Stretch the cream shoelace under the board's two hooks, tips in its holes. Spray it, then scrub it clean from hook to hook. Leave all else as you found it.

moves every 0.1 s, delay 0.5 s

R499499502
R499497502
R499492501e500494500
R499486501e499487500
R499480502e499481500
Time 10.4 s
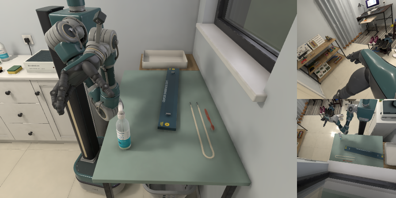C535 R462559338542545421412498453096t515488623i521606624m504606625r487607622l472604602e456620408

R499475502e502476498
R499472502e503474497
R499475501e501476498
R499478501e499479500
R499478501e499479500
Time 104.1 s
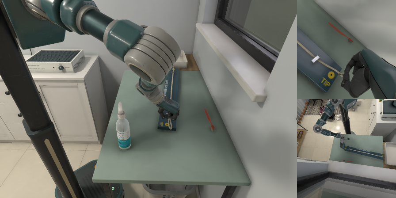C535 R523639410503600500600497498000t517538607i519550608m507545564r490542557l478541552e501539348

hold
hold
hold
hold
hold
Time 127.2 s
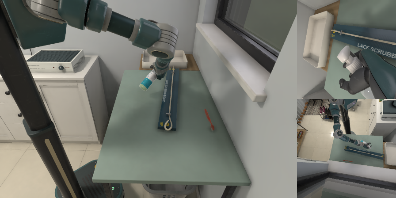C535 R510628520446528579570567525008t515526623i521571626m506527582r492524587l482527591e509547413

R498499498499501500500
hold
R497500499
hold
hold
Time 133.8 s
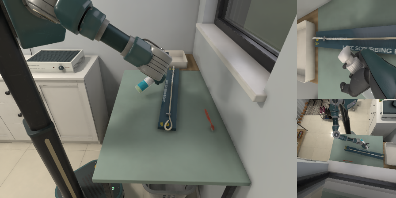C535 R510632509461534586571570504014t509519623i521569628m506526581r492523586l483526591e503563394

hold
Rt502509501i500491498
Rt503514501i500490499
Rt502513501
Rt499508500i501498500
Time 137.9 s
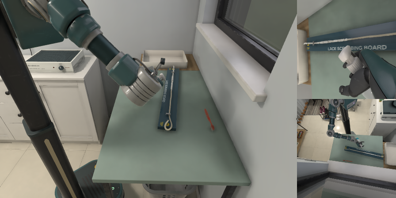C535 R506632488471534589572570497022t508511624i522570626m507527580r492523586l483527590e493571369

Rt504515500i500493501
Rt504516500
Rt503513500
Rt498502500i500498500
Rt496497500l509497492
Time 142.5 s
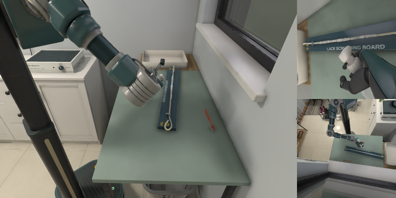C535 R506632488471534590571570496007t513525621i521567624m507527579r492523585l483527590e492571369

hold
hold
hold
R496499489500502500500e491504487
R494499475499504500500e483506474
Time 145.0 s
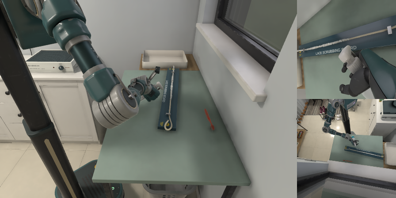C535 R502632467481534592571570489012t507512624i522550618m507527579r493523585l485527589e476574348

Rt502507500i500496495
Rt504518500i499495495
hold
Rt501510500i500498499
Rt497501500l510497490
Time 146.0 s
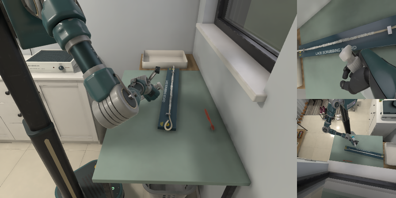C535 R502632467481534592571570489000t510523625i520535607m508528579r493523585l485527589e476574348

Rt503516499i501508507
Rt504517498i501511508
Rt503515498i500512507
Rt498505499i499513506
Rt495499500i499513505l511497489
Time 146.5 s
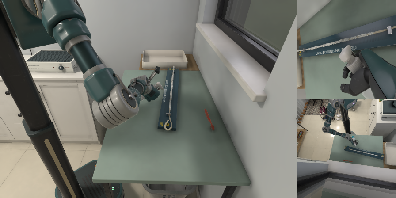C535 R502632467481534592571570489001t506517624i520537608m508528579r493523585l485527589e476574348

Rt494497501i501513505
Ri504513504l512497489
hold
Ri502505502l511496489
Ri501504502
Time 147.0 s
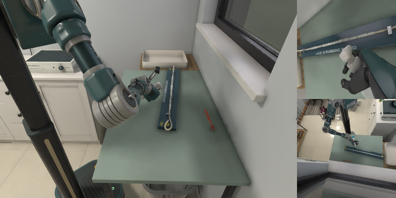C535 R502632467481534592571570489000t510527623i520555619m508528579r493523585l485527589e476574348

Rt497505499
Ri499501501
R498499498i498497499
R497499489499502501500i498494498e491498490
R495499477499504501500e482497480
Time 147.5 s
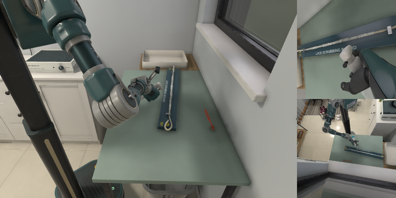C535 R502632467481534592571570489014t507520625i523571624m508528579r493523585l485527589e476574348

R491500464500505500500e472495471
R491499458500506500500e469491467
R492499462499506500500e473489472
R495499473500504500500e480491480
R497500486500502500500e488495489
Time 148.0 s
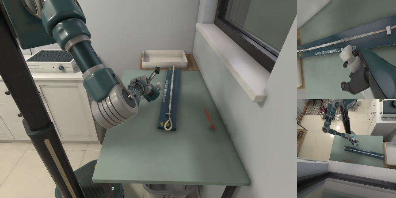C535 R502632464482534592570570487013t507521624i522570624m507528579r493523585l485527589e473573345

Re496498496
hold
hold
hold
hold
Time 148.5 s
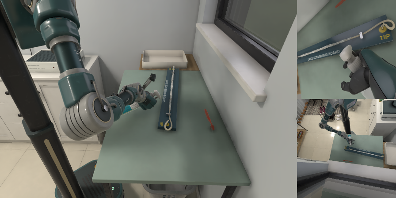C535 R499632446490534594569570482012t507522624i522569624m507528579r493523585l485527589e460570333

Rt501518499i500493501
Rt502519499
Rt501517499i500494500
Rt497510499i500498500
Rt495508498i501500500
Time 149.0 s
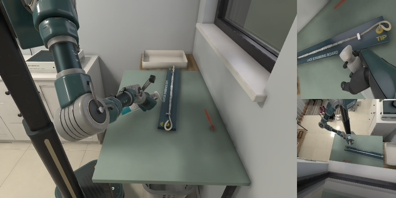C535 R499632446490534594569570482012t507522624i522569624m507528579r493523585l485527589e460570333

Rt495508499i501501501
Rt494508498l512496488
hold
hold
Rt503530492i499493500
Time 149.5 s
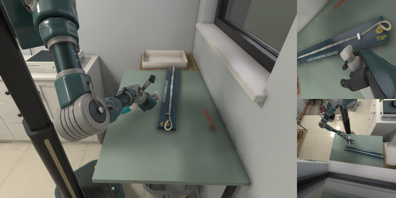C535 R499632446491534594569570482006t510526626i522565625m507529579r493523585l485527589e460570333

Rt505534488i499489498
Rt504531489i499490498
Rt498517493i500495498l512496487
Rt494508497i500501500
Rt492504499i501503501l513496487
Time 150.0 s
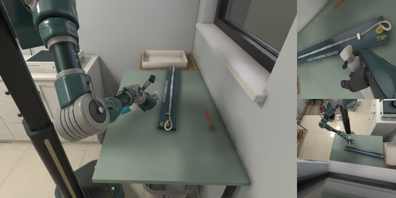C535 R499632446491534594569570482008t508525625i523567626m507529579r493523585l485527589e460570333

Rt492508497
Rt494511495
hold
hold
hold
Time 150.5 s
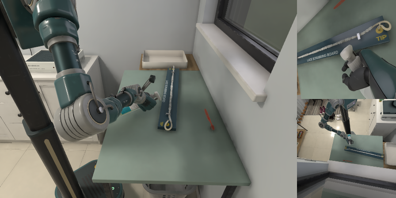C535 R499632446491534594569570482000t512538621i522561625m508530578r493523585l485527588e460570333

Rt492497499i500508500l512496488
Rt492494500i500507500
Rt492493499i499507499
Rt495498499i500506499
Rt497505498i500504499
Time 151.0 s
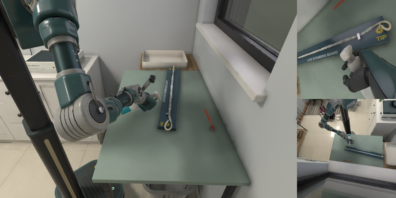C535 R499632446491534594569570482000t510538620i523563626m507530578r493523585l485527589e460570333

Rt499511498i501501500
hold
Rt497505499i500494501
Rt496506499i500493501
Rt497507499
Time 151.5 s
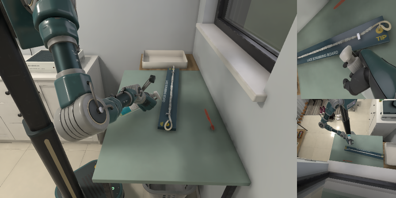C535 R499632446491534594569570482006t506529621i522574625m507528579r493523585l484526589e460570333

Rt497510498i501493500
Rt498514496
Rt499516495i500496500
hold
hold
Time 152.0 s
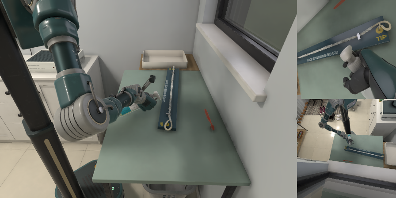C535 R499632446491534594569570482002t507533621i523570626m507529579r493523585l484526589e460570333

R498499499500500500500
R496495495502497499500
R493490490504494497500t495499500i499505499
R489485484507490496500t495497500i498507499
R486481481509487495500t495497501i498507499
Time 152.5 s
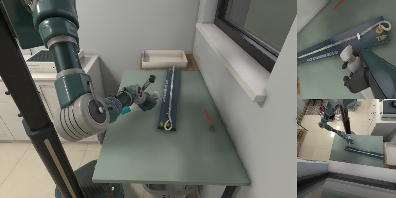C535 R499632446490534594569570482000t508537620i523566626m507530578r493523585l484526589e460570333

R486479478510486494500t496502500i499504500
R485478478510486494500t497507499i501500500
R485478478510485494500t499512497i502495501
R485478479511485494500
R486478479511485494500t497505497e501475489
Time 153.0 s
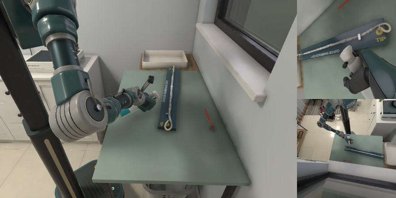C535 R495628441482527595573568494004t506532621i522572626m507529578r493523585l484526589e461561326

R485478479511486494500t497507497i500494499e500478491
R484478479511485494500t497508497i499493499
R486478479511485493500t497510497i499493498
R487482480510485494500t498512497
R487486482511486494500t498513497i499499500
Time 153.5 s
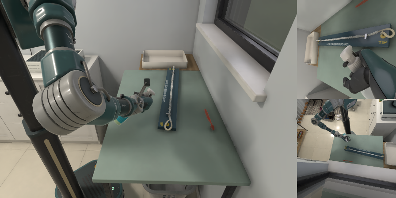C535 R487616429460514591578557526002t507534621i523572626m507529578r493523585l484526589e463545319

R489491485511486494500
R489495486511485494500
R490497487510485494500
R490497487510485494500
R490497487510485494500
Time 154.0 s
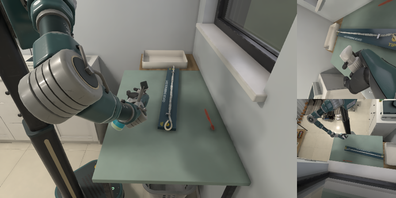C535 R479606418439504579573540555000t507536620i522565625m507529578r493523585l484526589e465537316

R490497487511485493500
R490497487511486493500
R489497487511486494500
R489497487510485494500
R490497488510485493500
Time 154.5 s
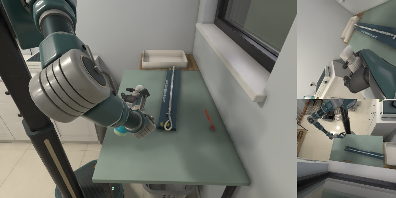C535 R473603410421498561559520578000t507537620i522567626m507530578r493523585l484526589e468540319

R490496488510485493500
R489497487510486494500
R488500487510487494500
R487506487510490494500
R487515487507496494500e489516502
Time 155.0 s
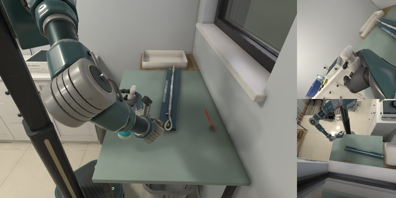C535 R468602402407499538538497592000t507537620i522567626m507530578r493523585l484526589e469545321

R487524488504501496500
R489526491502503498500
R492523495502503498500
R496520498
R498517500500501499500
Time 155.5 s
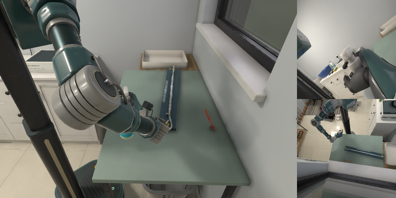C535 R462603394402505518516477596000t507537620i522567626m507530578r493523585l484526589e468550323

R499510501
hold
hold
hold
hold
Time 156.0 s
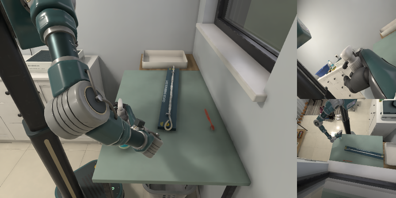C535 R458616391403507522519473594000t507537620i522567626m507530578r493523585l484526589e462559326

R500500501500500499500
R501500501
hold
hold
hold
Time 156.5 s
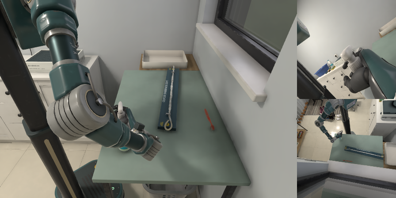C535 R458617391403507522520473594000t507537620i522567626m507530578r493523585l484526589e462560326

R499500501
R499502501
R499504501
R499504500
R499504500
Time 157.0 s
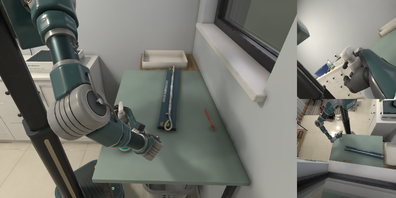C535 R459617391403508522520473594000t507537620i522567626m507530578r493523585l484526589e462560326

R499499501
R499499501
hold
hold
hold
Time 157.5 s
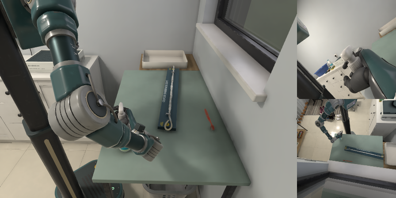C535 R459619391403508522520473594000t507537620i522567626m508530578r493523585l484526589e462561327

hold
R499500500500500500500t495500499i501503500r500498496l509498493
Rt495492502i502512500m499501502r500499497
Rt496473505i501532497m498517524r498507508l507499496
Rt503449498i501546489m496550539r495537530l494515514
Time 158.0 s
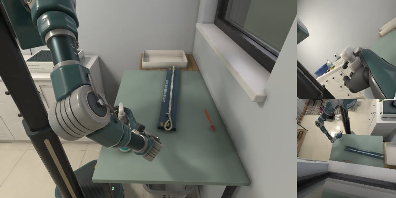C535 R459619391403508522520473594000t508537620i522567626m508530578r493523585l484526589e462561327

Rt508441486i498548482m493588529r493578531l484550521
Rt508455482m497582507r493593512l485585502
Rt507476486i498515490m502550492r500571491l494581481
R499499501t503487490m503520492r502533488
Rt502492493m502508496r502513492l503515487
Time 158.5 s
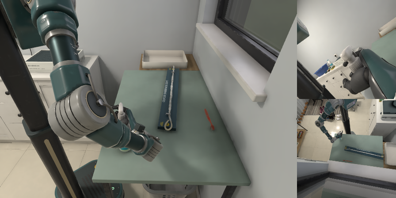C535 R459619391403508522520473594030t506519625i523589625m509537593r492526589l483527590e462561327

Rt501498497l502505495
hold
Rl500503497
R500500501t498500499r500501500
R508499499500499500500
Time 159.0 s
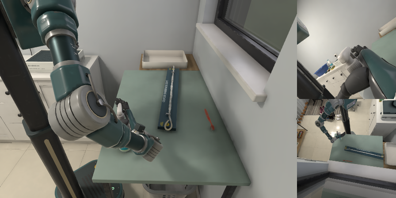C535 R459619391403508522520473594096t516464608i521629607m503627610r487626607l469621587e462561327

R518498498499498501500l500501499
R530496497498496501500t498500500
R536495496498495501500
R538490496498496501500
R535484496499496502500t501500500
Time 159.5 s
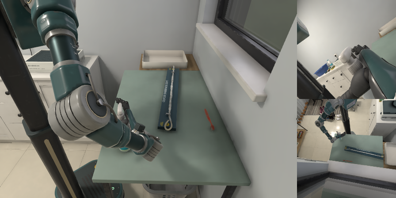C535 R459618391403508522519473594096t517463606i521630607m504631608r487631604l469624584e463561327

R526469497499497501500
R516455498
R509446499
R508444499e512453483
R508444499
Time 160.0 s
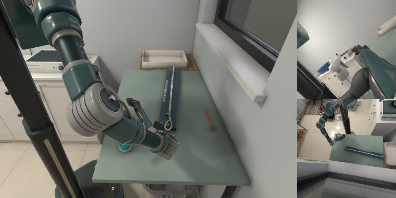C535 R476615388402507516514476596096t514464607i521630607m504631608r487631604l469625583e472562333

R508447499
R507457500
R504470501
R502478502
R501485502
